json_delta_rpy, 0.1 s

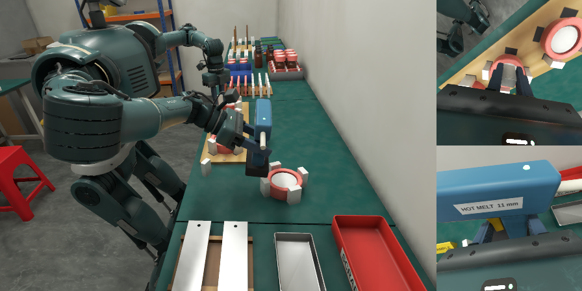R 477 -203 176, 87 -1 -50, -1 -100 0, 57. L 314 256 113, 1 -1 -100, 74 67 0, 24. Base. Camera 438 -745 513, -12 84 -52, 99 9 -8

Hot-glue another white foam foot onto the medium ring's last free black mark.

{"right": {"grip": 0.50}, "left": {"position": {"x": -2.9, "y": 3.8, "z": -15.6}, "rotation": {"roll": 0.1, "pitch": 0.0, "yaw": 0.6}, "grip": 0.21}}
